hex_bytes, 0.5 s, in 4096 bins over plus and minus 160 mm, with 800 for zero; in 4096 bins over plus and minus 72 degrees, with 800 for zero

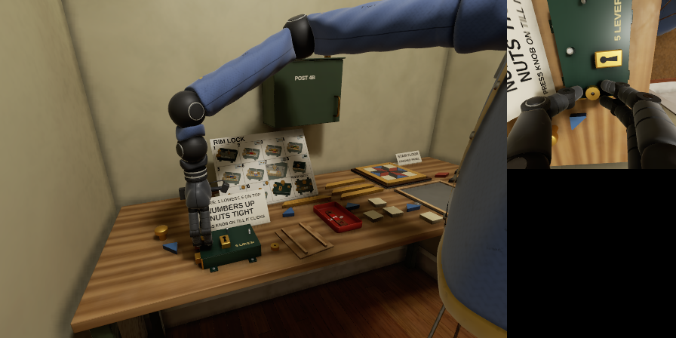R -165 419 626, 0 100 1, 12 1 -99, 30, tips 0 -27 177, 15 26 178, -15 26 178. Base. Camera 484, -2 34 94, 100 5 0

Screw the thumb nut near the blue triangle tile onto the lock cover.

7E08107FE80A80325DCDF800800800800800800800800800800800800
